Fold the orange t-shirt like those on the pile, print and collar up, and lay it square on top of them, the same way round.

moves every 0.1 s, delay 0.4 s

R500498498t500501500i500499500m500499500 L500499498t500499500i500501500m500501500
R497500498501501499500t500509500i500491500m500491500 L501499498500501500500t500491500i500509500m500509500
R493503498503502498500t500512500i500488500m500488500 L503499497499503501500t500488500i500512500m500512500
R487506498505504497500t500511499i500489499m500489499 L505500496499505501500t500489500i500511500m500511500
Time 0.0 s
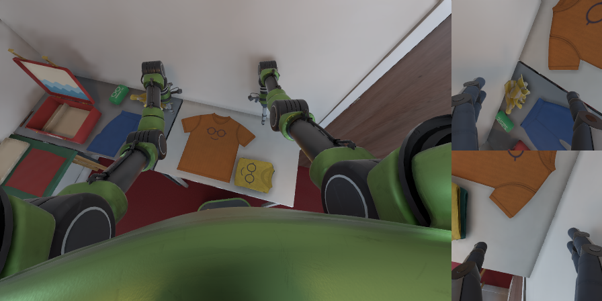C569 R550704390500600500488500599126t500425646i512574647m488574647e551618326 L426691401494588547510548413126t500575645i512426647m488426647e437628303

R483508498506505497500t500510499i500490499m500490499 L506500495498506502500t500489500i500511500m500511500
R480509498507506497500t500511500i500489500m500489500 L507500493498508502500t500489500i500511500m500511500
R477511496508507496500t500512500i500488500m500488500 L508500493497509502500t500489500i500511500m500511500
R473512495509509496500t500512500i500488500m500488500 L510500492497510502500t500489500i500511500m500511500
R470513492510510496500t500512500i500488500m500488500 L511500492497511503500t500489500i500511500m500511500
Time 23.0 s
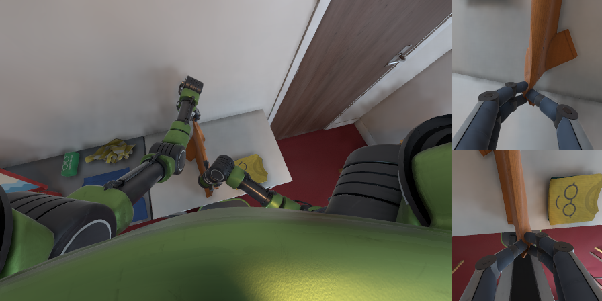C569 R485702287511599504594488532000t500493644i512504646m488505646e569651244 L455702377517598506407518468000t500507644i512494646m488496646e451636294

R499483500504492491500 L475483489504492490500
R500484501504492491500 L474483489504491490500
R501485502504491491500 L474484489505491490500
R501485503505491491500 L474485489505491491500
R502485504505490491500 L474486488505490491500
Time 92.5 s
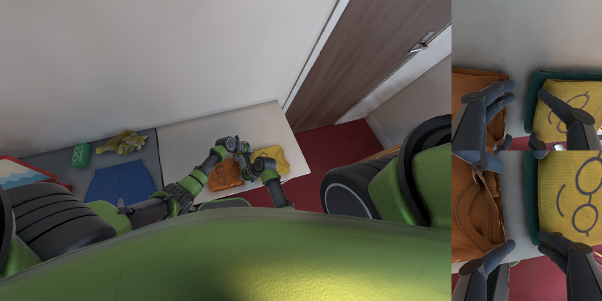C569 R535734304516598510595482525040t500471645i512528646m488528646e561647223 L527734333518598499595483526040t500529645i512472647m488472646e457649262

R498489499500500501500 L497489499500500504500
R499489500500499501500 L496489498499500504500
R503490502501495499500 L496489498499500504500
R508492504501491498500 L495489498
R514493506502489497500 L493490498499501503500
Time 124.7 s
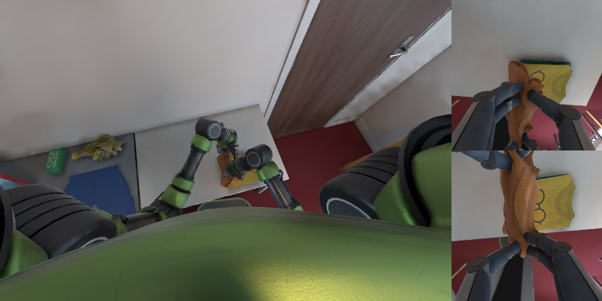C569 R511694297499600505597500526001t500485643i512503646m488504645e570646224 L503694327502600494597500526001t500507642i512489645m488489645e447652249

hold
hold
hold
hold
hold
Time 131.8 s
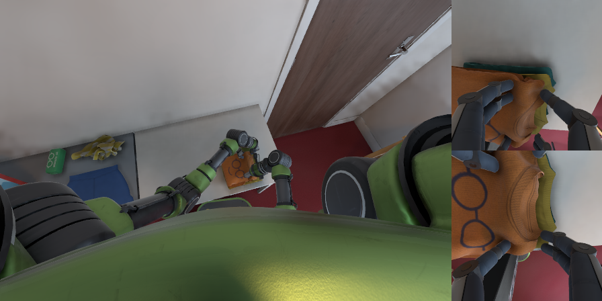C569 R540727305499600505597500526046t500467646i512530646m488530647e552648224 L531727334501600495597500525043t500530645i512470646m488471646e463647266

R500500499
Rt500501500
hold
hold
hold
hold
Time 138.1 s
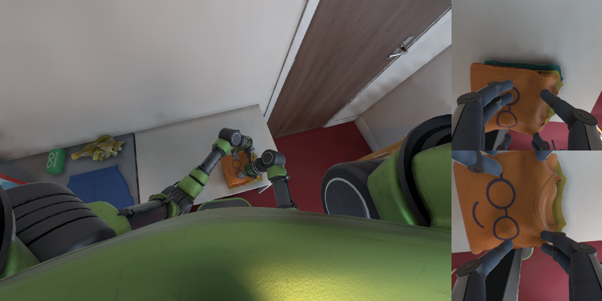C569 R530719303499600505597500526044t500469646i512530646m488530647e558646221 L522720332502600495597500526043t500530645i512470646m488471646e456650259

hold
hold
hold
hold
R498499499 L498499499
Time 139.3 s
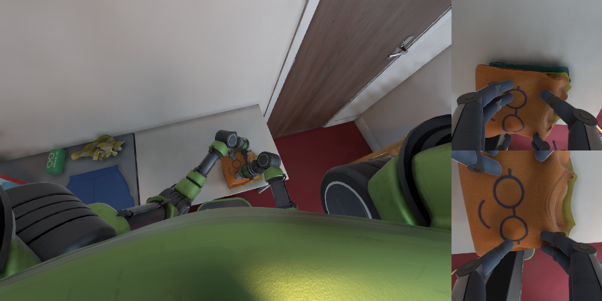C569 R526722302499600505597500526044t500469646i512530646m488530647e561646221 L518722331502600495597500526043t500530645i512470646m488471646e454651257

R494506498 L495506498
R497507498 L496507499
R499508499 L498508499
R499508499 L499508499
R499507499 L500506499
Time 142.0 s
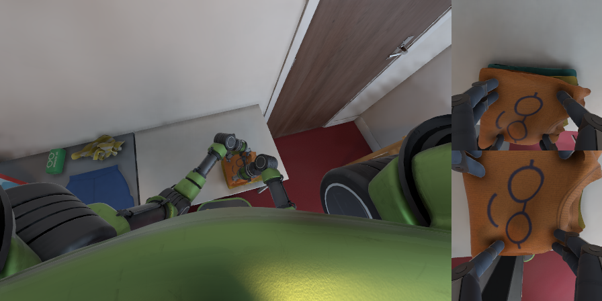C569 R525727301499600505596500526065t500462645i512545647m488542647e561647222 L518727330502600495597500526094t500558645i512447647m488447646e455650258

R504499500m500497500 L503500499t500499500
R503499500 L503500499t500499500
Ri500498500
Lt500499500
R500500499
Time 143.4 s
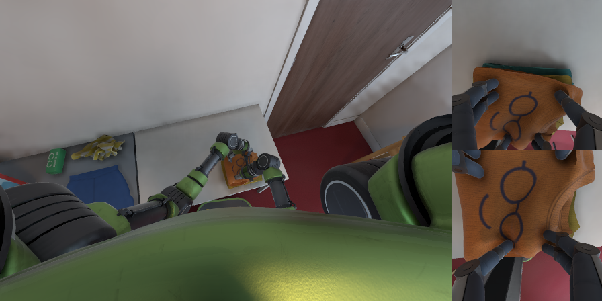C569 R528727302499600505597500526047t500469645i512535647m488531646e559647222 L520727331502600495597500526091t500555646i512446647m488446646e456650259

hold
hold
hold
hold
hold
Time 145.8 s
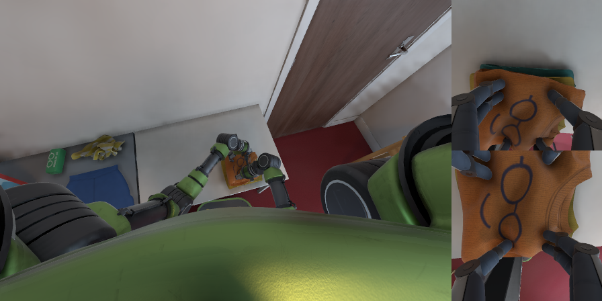C569 R529727303499600505597499526048t500467646i512534647m488532647e559647222 L520729331502600495597500526067t500541645i512459646m488456646e457650260

R506500501500500499500
R506500500 Lt500499500i500501500
R506500500500500499500 L500501499
R506500500501500499500
R506499501 Lm500502500
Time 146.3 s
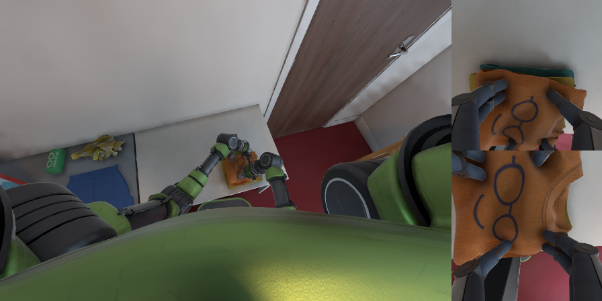C569 R532727303500600505597498526049t500466646i512533647m488532647e557647222 L520729331502600495597500526064t500541645i512461646m488458646e457650260

R506499501501500499500
R506500501500500499500 L499501499
R506500501500500498500
R506500501
R506500501 Lt500499500
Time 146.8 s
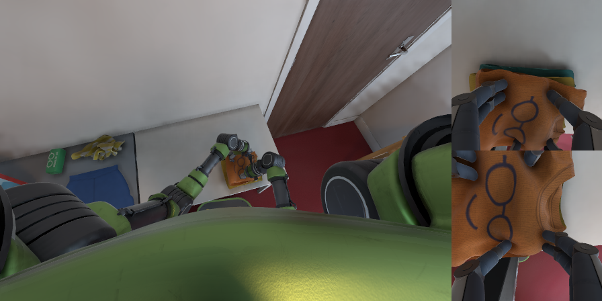C569 R535727304502600506597497526049t500466646i512533647m488532647e556647222 L520730331502600495597500526064t500541645i512461646m488458646e457650260

R506500501 L500501499
R505500500
R503499500500500499500
hold
hold
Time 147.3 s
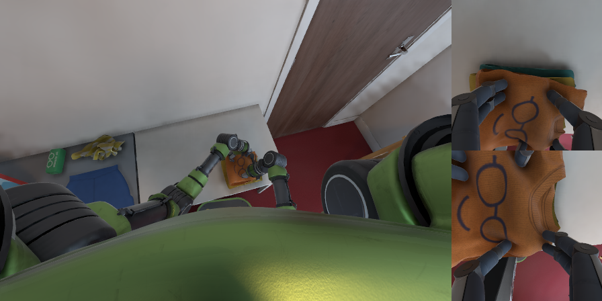C569 R537727305503600506597495526049t500466646i512533647m488532647e555647223 L520730331502600495597500526065t500541645i512461646m488458646e457650260

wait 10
Rt500500499
hold
hold
hold
R500497499 L500498499
R500494499t500500501 L500495499
R500490499 L499491499
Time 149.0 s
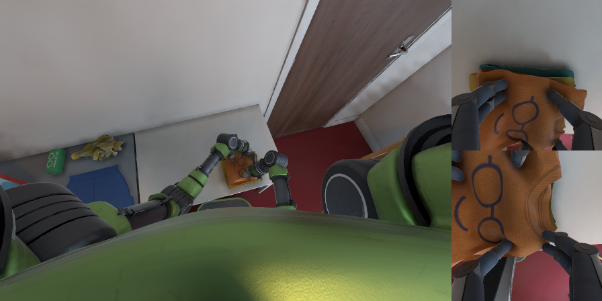C569 R538727305504600506596495526049t500466645i512533647m488532647e555647223 L520730331502600495597500526065t500541645i512461646m488458646e457650260

R499486499501500500500 L499488499
R499484500 L499485499500501501500
R500484500 L500484499
R500486500 L500484499m500501500
R500489500 L499485500t500508500i500491500m500493500
R501493502500499500500 L499486500t500515500i500484500m500486500
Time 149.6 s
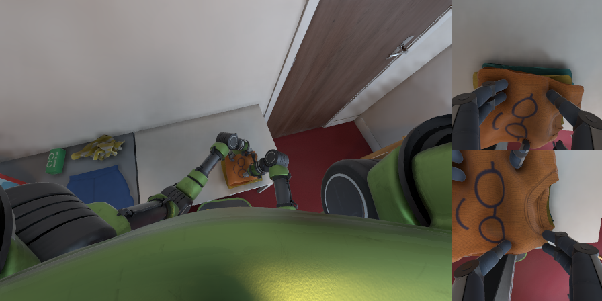C569 R538723305504600506597495526049t500466646i512533647m488532647e555647221 L520726331501600495597500526063t500540645i512462646m488460646e456650259

L499491500
hold
hold
R503500501t500502500i500498500m500498500 L498499501t500497500i500502500m500502500
R507500504500499500500t500504499m500497499 L497498503t500488500i500511500m500511500
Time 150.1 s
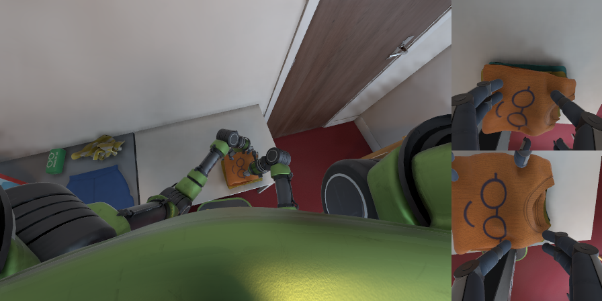C569 R539719306504600507596495526049t500466646i512533647m488532647e554647222 L520720331501600495597501525087t500553645i512449647m488449647e456650258

R512500508500498500500t500513497i500491498m500490498 L495497506t500487500i500512500m500512500
R516500511t500505499i500497499m500496499 L493496508t500487500i500512500m500512500
R519500514500498500500t500498501i500500501m500502501 L492496510t500488500i500512500m500512500
R521500515500497500500i500503501 L491495511t500489500i500512500m500512500
R521500515500497499500t500496501 L491495512t500491499i500507499m500507499
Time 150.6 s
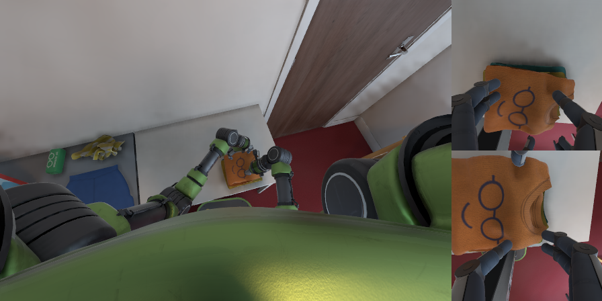C569 R541719307504600507596495528040t500471645i512530646m488528646e553648223 L519719332501600495597501525074t500545645i512455646m488455647e456650259

R522500515500497499500m500501500 L492494512t500498500i500502500m500502500
R522500515500497499500 L492494511t500494499i500505499m500505499
R522500515 L491495511t500483495i500514497m500514497
R521500516500497499500 L491495511t500497500i500503500m500503500
R521500516 L491495512t500506502i500497501m500497501
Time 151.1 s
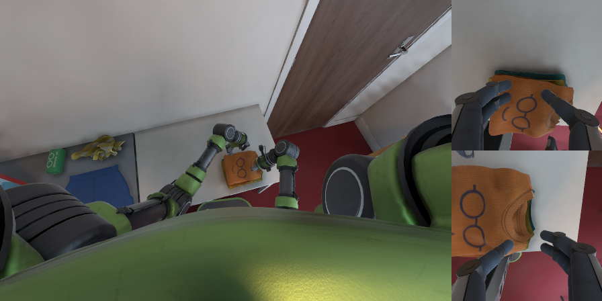C569 R550719314503600507595495531043t500470645i512530647m488530647e550650231 L516717337501600495597501525046t500531645i512468646m488468646e456650261

R521500516500497500500 L491495512i500494502m500494502
R522500515500497500500 L491495512
R521501514 L491495511
R519500513500498499500 L492495510500499500500
R516500511500498499500 L493496508
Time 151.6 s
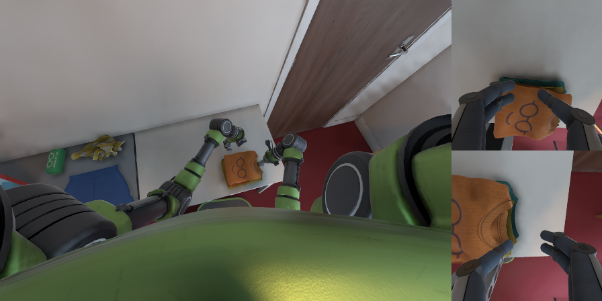C569 R559719321504600507593494535043t500469645i512530647m488530647e550652241 L512715343501600495597500525040t500529645i512471646m488471646e456649265

R512500508 L495496506
R507499505
L498498501
hold
hold
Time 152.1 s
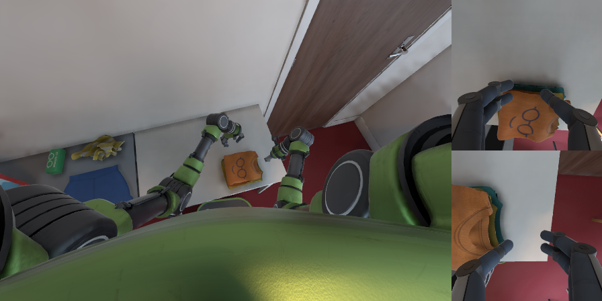C569 R568720327504600507592494538043t500469645i512530647m488530647e552652249 L509714347501600495597501526043t500531646i512470647m488470647e456648267

hold
R495500500t500508500i500492500m500491500 L500500496t500492500i500508500m500508500
R490500501500501501500t500512500i500488500m500488500 L500500493t500488500i500512500m500512500
R485500503t500512500i500488500m500488500 L499500488501500499500t500488500i500512500m500512500
R481499504500502501500t500503499i500497499m500497499 L499500485t500496499i500503499m500503499
R477499504500503501500t500514494i500489496m500488496 L499501482t500485494i500512496m500512496
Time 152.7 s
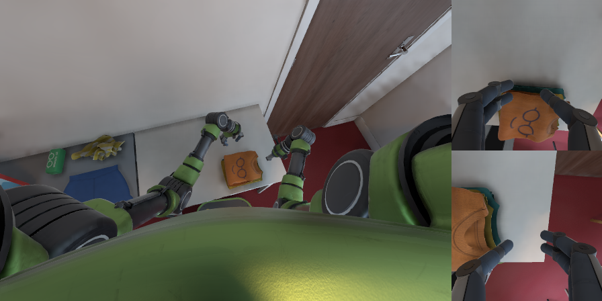C569 R568720328504600507592494538040t500471646i512529647m488528647e553653250 L509713348501600495597501526040t500529646i512472647m488472647e456648267

R475499505500503502500t500503499i500498499m500498499 L499502480t500496499i500503499m500503499
R474499505501503502500t500513495i500490497m500490497 L499503479t500486495i500511497m500511497
R474500505501504502500t500520490i500484494m500484493 L499504479t500504503i500498502m500499502
R476500504501504502500t500496502i500503501m500502501 L499505481501500500500t500496499i500504499m500504499
R477500504500504502500t500502501i500497500m500497500 L499506482t500507503i500496502m500496502
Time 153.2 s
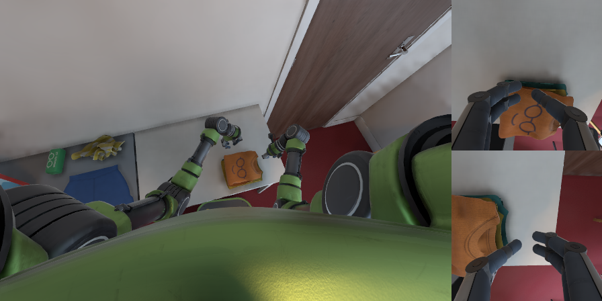C569 R560720330503600506593496535009t500488642i512514644m488513645e553653249 L509714342502600496597500526007t500511642i512487645m488487645e454650262

R480500504500504502500t500487506i500507504m500508504 L499506483t500505502
R481500503500504502500t500492504m500506503 L499506484
R484500502500504502500 L500507486501501500500
R486501501500503502500 L500507487
R488504502499502501500 L500509488501500500500
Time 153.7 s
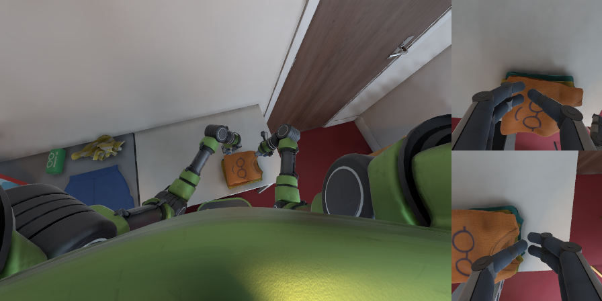C569 R549720332500600506595498530000t500493642i512509644m488508644e553653249 L508716334502600496597499526009t500513644i512487646m488487646e451651255

R489506501 L499510489
R491509501498500500500 L500512490
R492511501498500500500 L500513492501500500500
R494512501498500499500 L500513493
R495512500498500499500 L500512494
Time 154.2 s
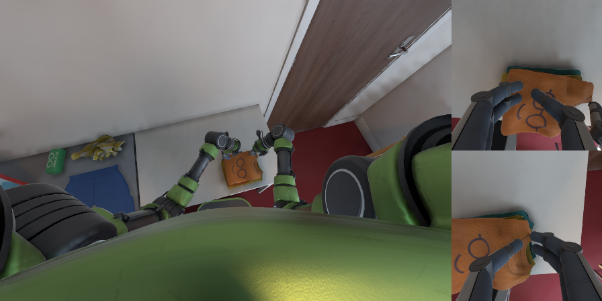C569 R543721333499600505597500526012t500485645i512514646m488514647e554653250 L508720328501600497597499526012t500515645i512486646m488486646e449652250

R497510499 L500510495
R498507499 L500507497501500501500
R499504499 L499504498
hold
Rt500499500
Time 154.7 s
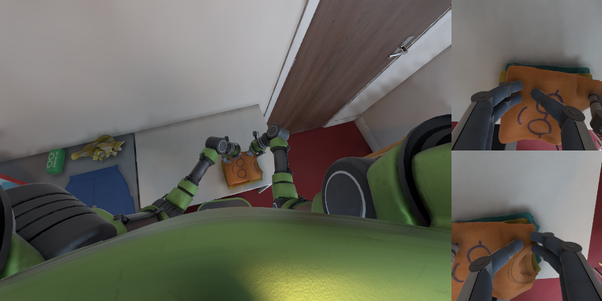C569 R541727334500600502597500526012t500485645i512514646m488514647e554653253 L509726326501600498597499526012t500515645i512486646m488486646e449652249

hold
hold
hold
R499500499
R499501499
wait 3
R500500499
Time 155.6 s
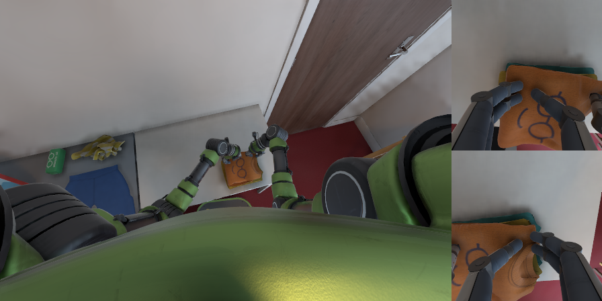C569 R541728334500600502597500526012t500485645i512514646m488514647e554653253 L508727325500600499597500526012t500515645i512486646m488486646e449652249

R500501499
hold
Rm500501500
Rt500499501
R500501499
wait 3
Rm500501501
hold
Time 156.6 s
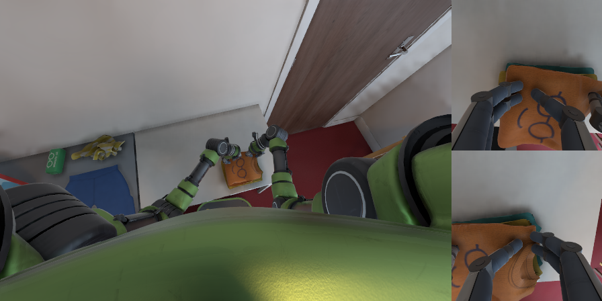C569 R541728334500600502597500526012t500484646i512514646m488514646e554653253 L508727325500600499597500526012t500515645i512486646m488486646e449652249

hold
L500500499
R499501500m500502501 L500502499
L500504499
Rt500500499m500502500 L500505499
R500500499m500500499 L500504500
hold
R500500499t500499500 L500502499
hold
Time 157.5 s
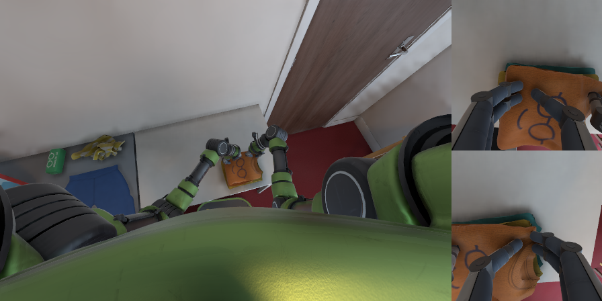C569 R541729334500600502597500526013t500484646i512514646m488515647e554653253 L508728325500600499597500526012t500515645i512486646m488486646e449652249

R500501499
Rt500505499i500496499m500496499 L499500499
Rt500510496i500493497m500492497 Lt500501500
Rt500511496i500491497m500491497 L498500498
Rt500506498i500495499m500495499 L497501497t500501501
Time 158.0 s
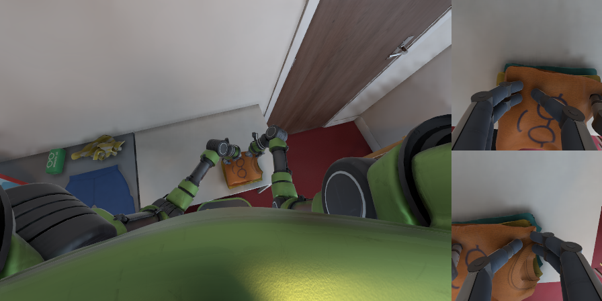C569 R541729334500600502597500526013t500484645i512514646m488515646e554653253 L509729326500600499597500526012t500515645i512486646m488486646e449652249

R499500499t500500501i500499501m500500501 L497501497i500499501
R499501499t500497502i500501501 L497500497
Rt500497502i500502501 L496500497
Rt500497502i500502501m500501501 L496501496
Rm500502501 L496501496m500499501
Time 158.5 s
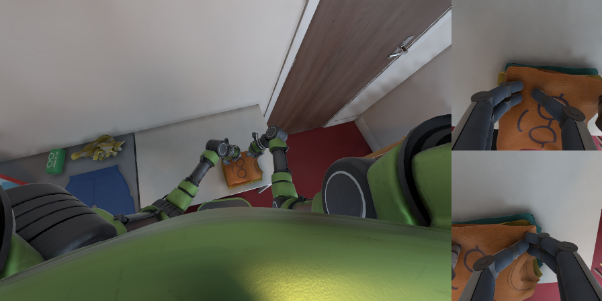C569 R541729334500600502597500526000t500494642i512506644m488507644e554653253 L508729325500600499597500526013t500516646i512486646m488486646e449652248

R500500500t500498501
Rt500498501i500501501 L497500497t500499499
R500501499 L496500496
L496501496t500499499
L496501496
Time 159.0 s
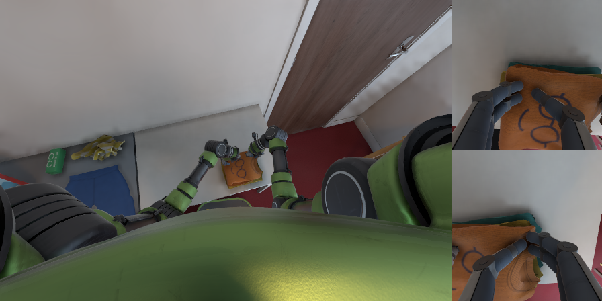C569 R541730334500600502597500526001t500491644i512508645m488509646e554653254 L507729324501600499597500526014t500517646i512486647m488486647e448652247

L497501497t500499500
R499501499 L497501497m500499500
Rm500501501 L497500497i500498500
L497500497
L496500497m500499500
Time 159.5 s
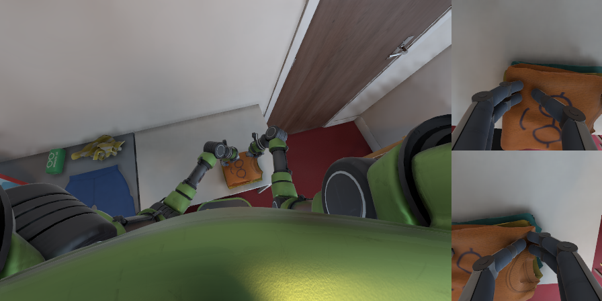C569 R541730334500600502597500526002t500490645i512509646m488509646e554653254 L505729323500600499597500526013t500516645i512486647m488486647e447652246

L496501497
R500501499 L497501496
L497501497
hold
hold
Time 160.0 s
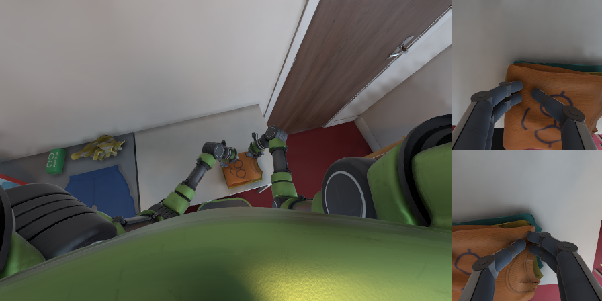C569 R541730334500600502597500526002t500490645i512509646m488510647e554653254 L504729322501600499597500526013t500516645i512485646m488486646e446653245

Li500499501
hold
R500501499
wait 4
Lm500498501
hold
hold
Lt500498500
R499500499t500498501i500501500 L500499498t500501500i500496500m500496500
R499497499t500496501i500503500m500502500 L500497498i500495500
R500494499t500494501i500506500m500505500 L499494498m500496500
R500490499t500493500i500507500m500506500 L499491499t500501500i500496501
R500487499t500494500 L500488500t500501500i500499500m500499500
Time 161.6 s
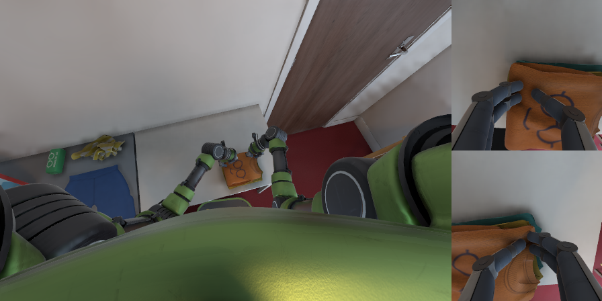C569 R541731334499600502597500526002t500490645i512509646m488510647e554653254 L504729322501600499597500526013t500516646i512486647m488485647e446653244

R499485500 L500487500i500502500m500501500
R499485499499500500500t500499500 L500487499499500500500m500502500
R500487500 L500488499
R500489499 L501491499
R500491498 L501493498
